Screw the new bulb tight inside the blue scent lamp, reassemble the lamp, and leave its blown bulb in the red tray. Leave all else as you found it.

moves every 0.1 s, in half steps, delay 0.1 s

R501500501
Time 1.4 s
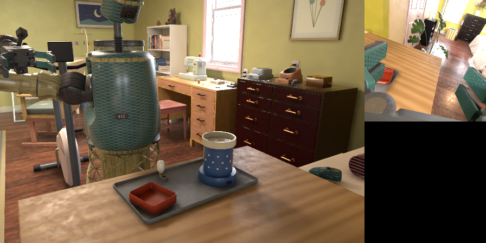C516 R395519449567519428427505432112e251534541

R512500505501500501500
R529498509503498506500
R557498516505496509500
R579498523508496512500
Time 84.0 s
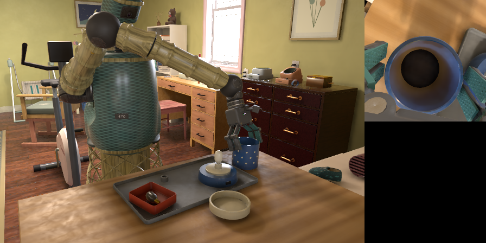C516 R561595493525592470424500435111e437494493

hold
R500498500500500500477
hold
hold
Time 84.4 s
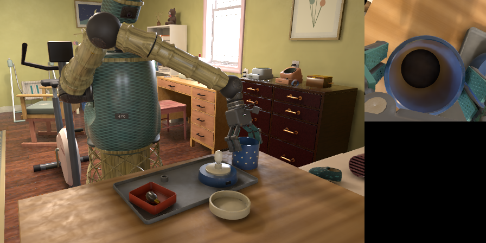C516 R561595493525592470424500435104e438494493

hold
hold
R500500500500500500492
hold
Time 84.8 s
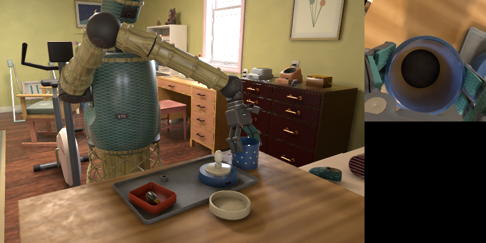C516 R561595493525592470424500435095e438494493

hold
R500482500
R500460500
R499432499
R493412495
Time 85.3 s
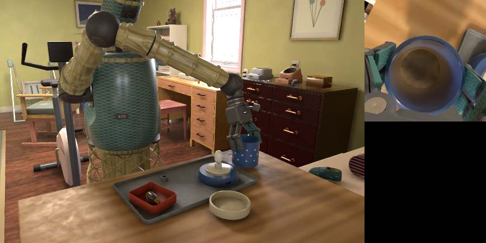C516 R561591493525592470424500435095e437493493

R481406482
R468412467e451464496
R452432446e437470487
R437456436
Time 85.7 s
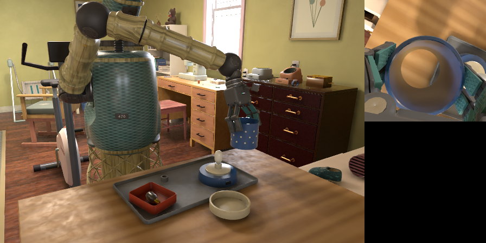C516 R557573489525592470424500435095e428485493

R430478428
R430492425
R433500431
R441500437
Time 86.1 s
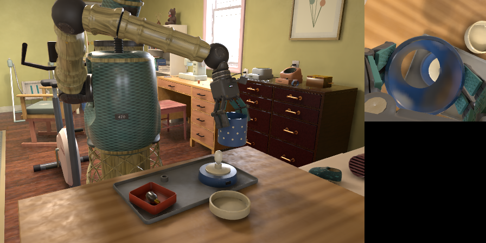C516 R542567474526592470424500435095e412483487

R457498455
R472498472
R486498488
hold
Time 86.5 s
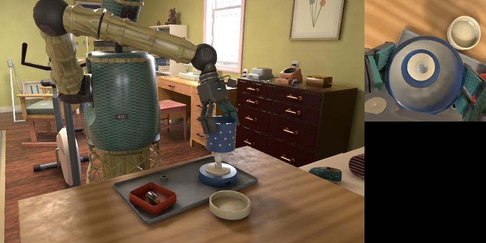C516 R532567464525592470424500435095e402484482

hold
hold
R500512500
R500528500
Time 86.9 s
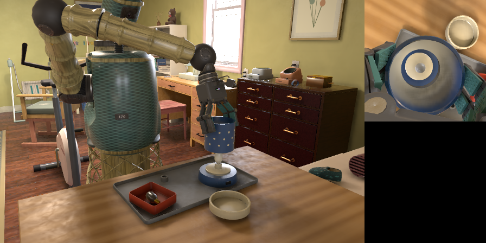C516 R532567463525592470424500435095e401484482

R501544501
R500552503
R499552501
R499546501
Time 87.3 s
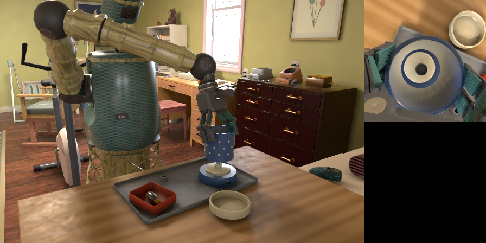C516 R532576463525592470424500435095e403487481

R501534501
R500526503
R499520501
R499516501
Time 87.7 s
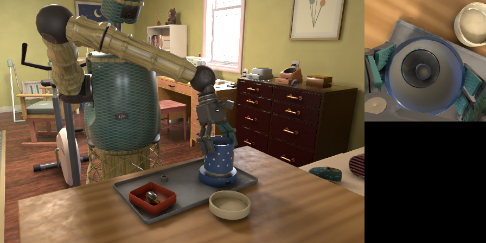C516 R532585463525592470424500435095e405490479

R500508500
hold
hold
R501504501500500500517
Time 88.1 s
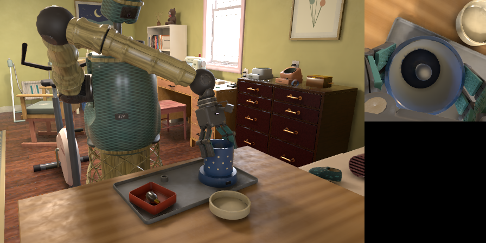C516 R532587463525592470424500435095e405491479

hold
hold
hold
hold
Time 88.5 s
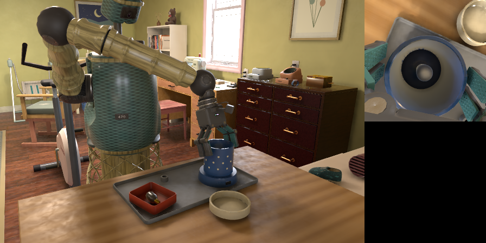C516 R532587463525592470424500435112e406491479

hold
R500482500
R500462500
R500446500
R500440500
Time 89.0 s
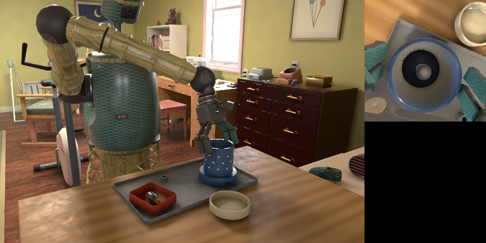C516 R532583463525592470424500435112e404490479

R502430490501500501500
R506424476503500503460
R513438448504500504460
R521460422504500504460
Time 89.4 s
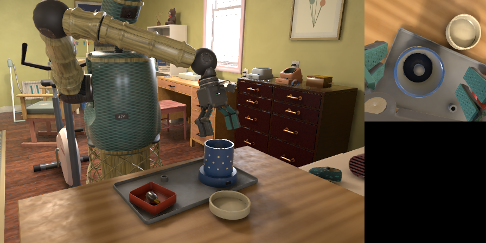C516 R532568461524592471424500435107e402486481

R525482405505500503460
R525498402504500502460
R522524408503500503460
R520550418503500503461
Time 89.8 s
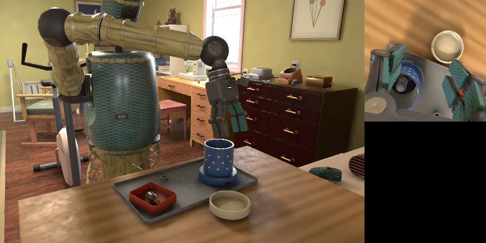C516 R537563442522594475424500435069e407494478

R517576439503500503500
R511590458503500503500
R504590478503500503500
R502582490
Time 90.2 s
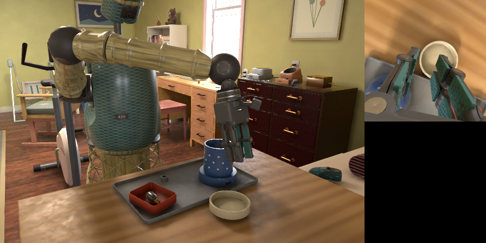C516 R540578428519596478424500435030e415507474

R500562497
R500540500499500501500
R500518500
hold
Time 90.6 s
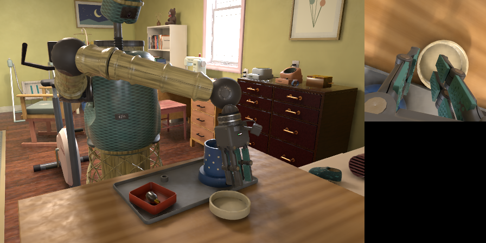C516 R541592426518596479424500435030e417515472

hold
hold
hold
R507514502
R510528502
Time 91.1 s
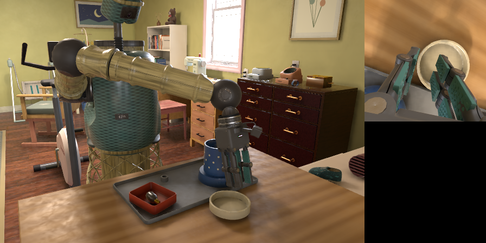C516 R541593426518596479424500435030e417515472

R510536502
R507536502
R504530502501500499500
R501524501
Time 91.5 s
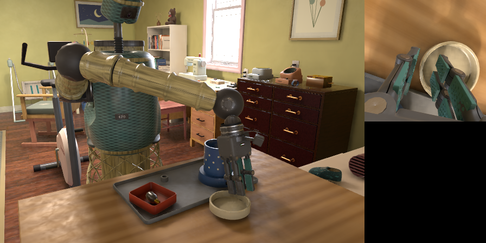C516 R542600427518596479424499435030e420519471

R500514500500500500500
hold
hold
R499500501500500500478
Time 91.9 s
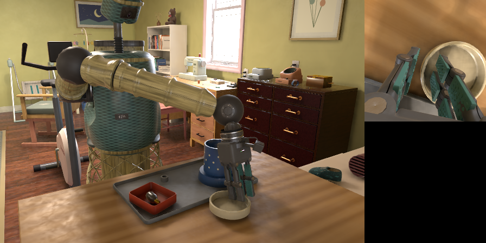C516 R543603427518596479424500435030e420521471

hold
hold
hold
hold
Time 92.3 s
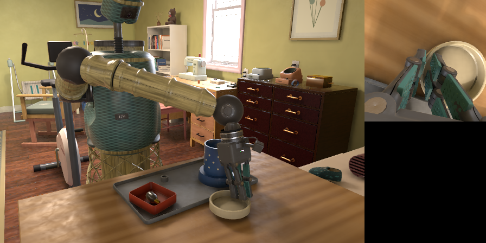C516 R543603427518596479424500435011e420521471

R500498500500500500496
R500498500500500500504
hold
hold
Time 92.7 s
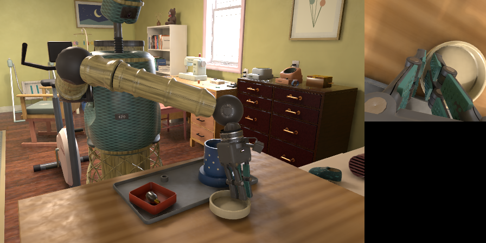C516 R543603427518596480424501435011e420521471

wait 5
R500496500
hold
hold
hold
R499480501
R499462501
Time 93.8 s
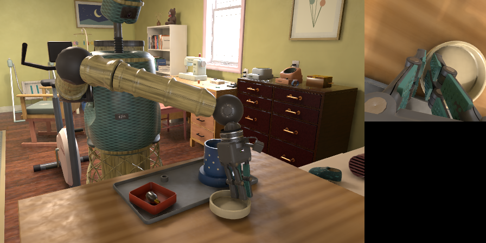C516 R543603427518596480424501435011e420521471

R499444501
R501432501499500501500
R500414508
R500404521e496444520
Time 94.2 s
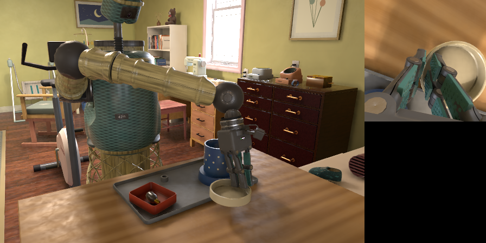C516 R542592427518596479424500435011e419516472

R498404540
R497416559
R494440580
R493462595
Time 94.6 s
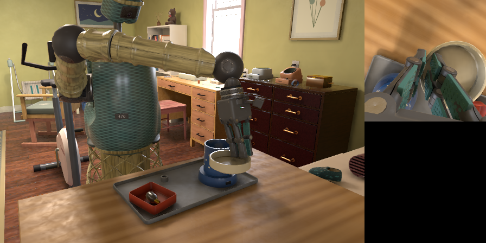C516 R542573435518596479424500435011e416503476

R494482604
R494494604
R495500599
R494500589
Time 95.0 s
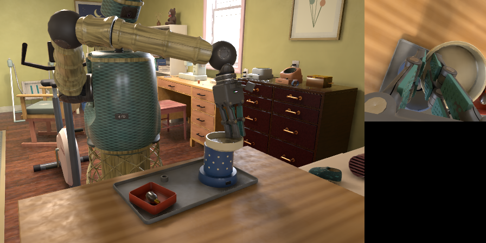C516 R541567457518596479424500435011e413493480

R495502566
R498502542
R499500520
R501498507
